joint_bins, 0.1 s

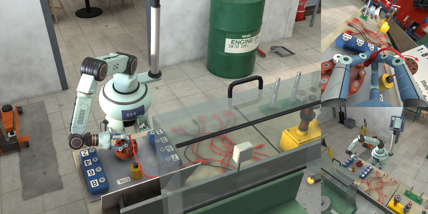R joints 42 54 88 58 99 -65, 427 -139 163, 16 96 -21, 99 -17 0, 8, tips 0 -19 146, 7 6 143, -6 5 142. Torso joints 282. Base. Camera 1617 -423 1280, -74 29 -60, 38 92 -3

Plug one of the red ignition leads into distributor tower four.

128 128 128 128 128 128 21 128 128 128 128 128 128 128 128 128 128 128 128 128
